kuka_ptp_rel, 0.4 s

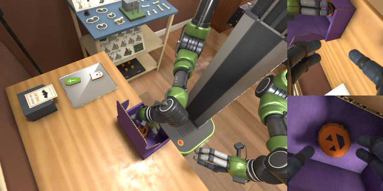R joints -37 12 86 -40 -98 -87, 498 1 829, 5 3 -100, -48 88 0, 60, tips 0 -39 145, 12 38 147, -12 38 147. L joints 26 -15 126 16 -103 -80, 416 222 926, 48 -68 -56, -24 51 -83, 40, tips 0 29 146, 12 -28 147, -12 -28 147. Torso joints 657. Base. Camera 680 145 1486, -36 -37 -86, -82 56 11

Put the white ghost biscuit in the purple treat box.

R: PTP_REL {A1 5.50, A2 -14.31, A3 23.13, A4 -0.13, A5 5.33, A6 -2.16}
R: GRIP(62.6)
L: PTP_REL {A1 -0.04, A2 0.10, A3 -0.12, A4 -0.01, A5 -0.01, A6 0.04}
L: GRIP(40.3)
